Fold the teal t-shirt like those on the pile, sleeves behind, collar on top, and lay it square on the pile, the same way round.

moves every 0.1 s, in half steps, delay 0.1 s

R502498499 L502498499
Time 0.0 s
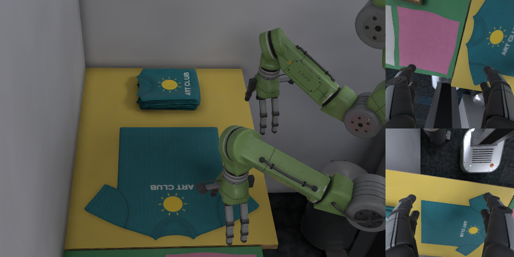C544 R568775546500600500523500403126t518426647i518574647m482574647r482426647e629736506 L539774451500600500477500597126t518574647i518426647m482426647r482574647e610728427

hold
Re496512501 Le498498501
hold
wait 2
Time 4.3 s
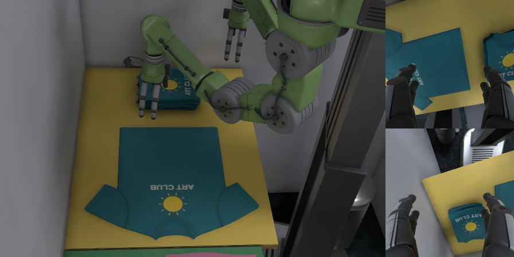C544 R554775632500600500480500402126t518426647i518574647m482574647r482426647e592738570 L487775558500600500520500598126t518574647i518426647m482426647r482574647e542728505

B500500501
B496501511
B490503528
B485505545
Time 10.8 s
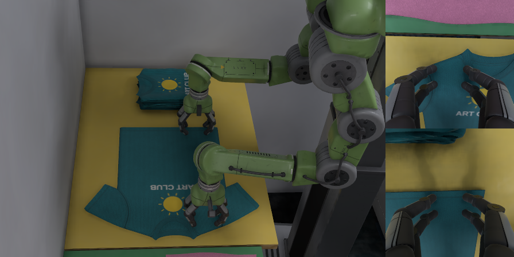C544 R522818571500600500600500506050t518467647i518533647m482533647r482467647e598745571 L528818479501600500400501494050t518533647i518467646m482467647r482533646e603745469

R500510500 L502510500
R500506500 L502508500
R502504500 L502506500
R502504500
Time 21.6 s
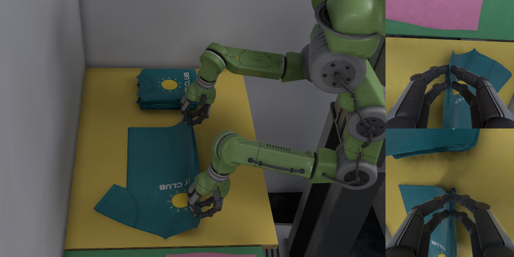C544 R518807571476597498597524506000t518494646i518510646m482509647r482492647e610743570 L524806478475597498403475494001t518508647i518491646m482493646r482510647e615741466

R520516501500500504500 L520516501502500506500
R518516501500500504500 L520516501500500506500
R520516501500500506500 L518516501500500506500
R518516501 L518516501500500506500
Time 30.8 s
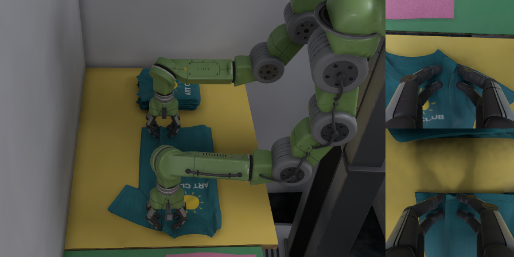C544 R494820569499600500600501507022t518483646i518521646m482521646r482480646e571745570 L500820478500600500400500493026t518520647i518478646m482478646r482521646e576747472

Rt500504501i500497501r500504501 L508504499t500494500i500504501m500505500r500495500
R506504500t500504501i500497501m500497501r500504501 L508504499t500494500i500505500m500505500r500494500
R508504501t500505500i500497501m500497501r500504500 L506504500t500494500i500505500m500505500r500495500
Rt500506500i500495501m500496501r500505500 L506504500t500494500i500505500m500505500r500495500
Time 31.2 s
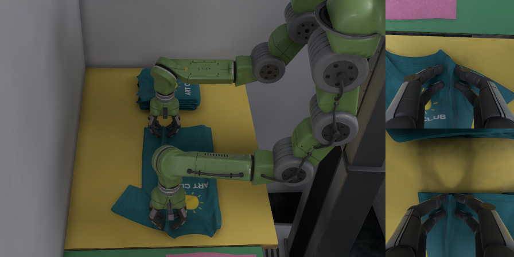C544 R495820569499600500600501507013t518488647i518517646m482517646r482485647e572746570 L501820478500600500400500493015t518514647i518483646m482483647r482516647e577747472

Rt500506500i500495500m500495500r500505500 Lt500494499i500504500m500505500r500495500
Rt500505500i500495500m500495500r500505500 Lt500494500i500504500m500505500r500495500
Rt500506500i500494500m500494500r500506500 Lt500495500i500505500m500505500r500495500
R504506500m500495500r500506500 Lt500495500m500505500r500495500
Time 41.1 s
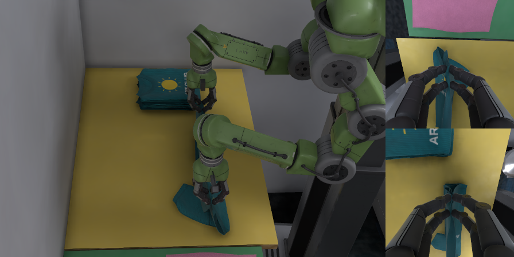C544 R524792572505600500600495507000t518497646i518512647m482510647r482494647e597741570 L528792479505600501400505493000t518503647i518488647m482490647r482507647e601741470

R488524499500500496500 L488524497500500496500
R488524499500500496500 L488524497500500496500
R488524499500500496500 L488524499500500494500
R488526499500500496500 L488526499500500494500
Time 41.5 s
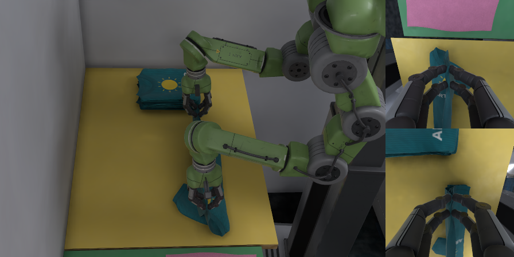C544 R521798571508600500599492507000t518497646i518512647m482510647r482494647e593743571 L526798479509600501401509493000t518503647i518488647m482490647r482507647e597742471

R488526499500500496500 L486526499500500496500
R486524499500500496500 L486524499500500496500
R486522499500500494500 L484522499500500494500
R484520499500500494500 L484520499500500494500
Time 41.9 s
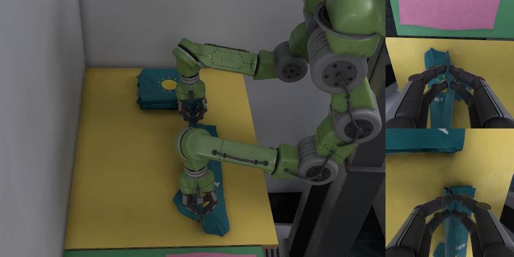C544 R518804571512599500599488507000t518497646i518512647m482510647r482494647e588744571 L522804479513599501401513493000t518503647i518488647m482490647r482506647e591744471

R484518499500500496500 L484518499500502494500
R484518499500500496500r500543465 L484518499500502494500
R482518499502500494500 L484518499500500494500
R482516499500500494500 L482516499500500494500
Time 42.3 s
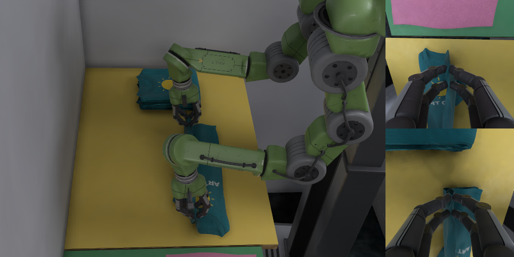C544 R514808571517599501598483507000t518497646i518512647m482510647r482494647e582744571 L519808478519598501402519494000t518503647i518488647m482490647r482506647e585744472

R482514499500500494500 L480516499500500494500
R482514499500500494500 L482514499500500494500
R480514499500500494500 L482514497500500494500
R480512499500500494500 L482512497500500496500
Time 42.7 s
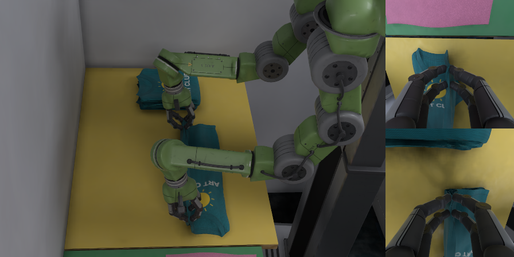C544 R510812571522598501597478507000t518497646i518512647m482510647r482494647e574744570 L514812478524597502403524494000t518503647i518488647m482490647r482506647e577745472

R482512499500500494500 L482510499500500496500
R482510499500500494500 L482510499500500494500
R482510499500500496500 L482510499500500494500
R482508499500500496500 L482508499500500496500
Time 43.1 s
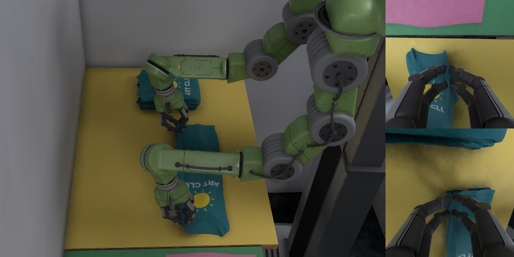C544 R505815570527596502596473507000t518497646i518512647m482510647r482494647e566743570 L510814478528596502404528494000t518503647i518488647m482490647r482506647e570744473

R484508499500500494500 L484508499500500496500
R484508499 L484508499500500494500
R484506499500500496500 L484506499
R486504499500500496500 L486506499500500496500
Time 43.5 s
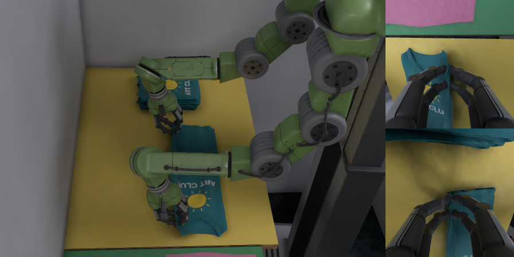C544 R501817570530595502595470507000t518497646i518512647m482510647r482494647e559742570 L506817477532595502406532494000t518503647i518488647m482490647r482506647e563743473

R486504499500500496500 L486506499500500496500
R486504499500500496500 L486504497500500496500
R486504499500500496500 L488504497500500496500
R488504499 L488502499
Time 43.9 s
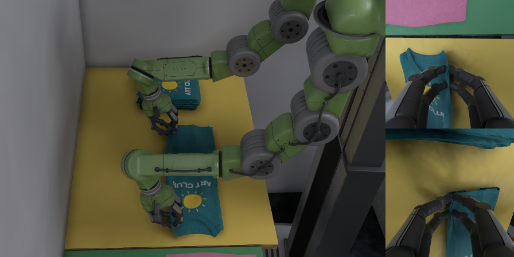C544 R498818570534594502594466507000t518497646i518512647m482510647r482494647e553740570 L503818477535594503407535494000t518503647i518488647m482490647r482506647e557742473

R490504499500500498500 L490502499500500498500
R492502499500500498500 L492502499500500498500
R496500500 L496500500500500498500
hold
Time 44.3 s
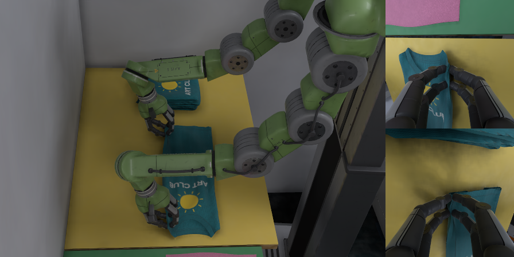C544 R495819570535593502593465507000t518497646i518512647m482510647r482494647e548738570 L500819477537593503407537494000t518503647i518488647m482490647r482506647e552741473

hold
hold
hold
hold
hold
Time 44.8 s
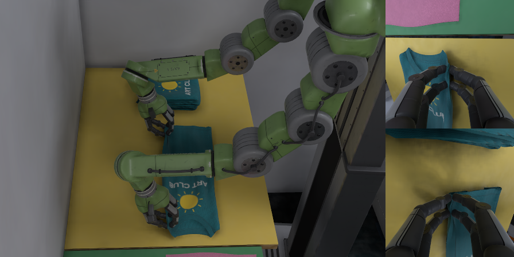C544 R495819570535594502593465507000t518497646i518512647m482510647r482494647e548738570 L500819477537593503407537494000t518503647i518488647m482490647r482506647e552740473

L504500500
R504498500
hold
hold
hold
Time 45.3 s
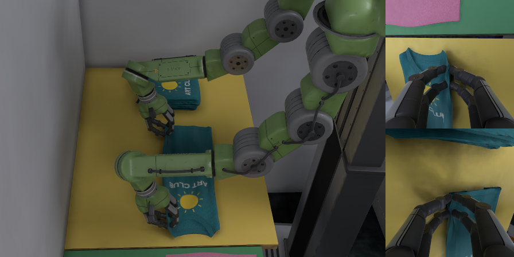C544 R496819570535594502593465507000t518497646i518512647m482510647r482494647e548738570 L501819477537593503407537494000t518503647i518488647m482490647r482506647e552741473

R500500500502500498500
Rt501531478
R500498500500500500500t501525483i500462475m500462473r500536473 L498498498t500475483i500539475m500538474r500464474
R500498502t500505494i500483490m500484489r500514489 L496498498t500495494i500518491m500516490r500487491
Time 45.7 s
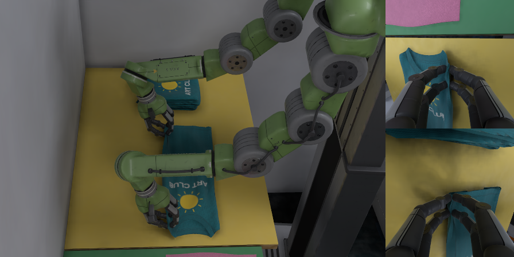C544 R495819570536593503593464506000t518497646i518512647m482510647r482494647e547738570 L500819477537593503407537494000t518503647i518488647m482490647r482506647e552741473

R496498502t500484500i500506499m500507498r500489498 L496498500t500515499i500495499m500492498r500511499
R494498500500500502500t500480501i500512500m500514500r500482500 L494498500500500502500t501520500i500488500m500486500r500518500
R494498500t501480501i500516501m500517501r500480501 L494498500t501520501i500483501m500483501r500520501
R494498500500500502500t500490500i500510501m500511501r500488501 L494496500500500502500t500510501i500489501m500489501r500512501
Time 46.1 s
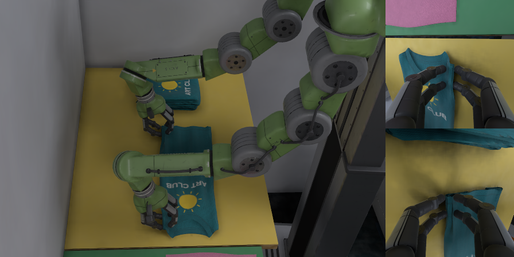C544 R494819570535594502593465506022t518480647i518518646m482518646r482483646e546738570 L499819477537593503407537494022t518520646i518482646m482482646r482518646e551740473

R494496500500500504500t500498500i500503500m500503500r500496500 L494496500500500504500t500502500i500496500m500496500r500503500
R494498500500500504500r500501500 L494498500m500501500
R492496499500500504500 L492498499500500504500i500501500m500501500
R490496499500500504500t500501500 L490496499
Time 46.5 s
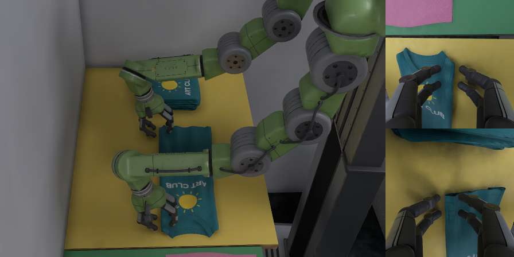C544 R492818570533594502594467506033t518475647i518524646m482525646r482475646e546737570 L497818477535594503407535494034t519525646i518475646m482475646r482525646e550740473

R490494499500500506500 L490494499500500506500
R490492499499500508500 L488490499499500508500
R490490499499500508500 L490488499499500508500
R492486499499500508500 L492488499499500510500
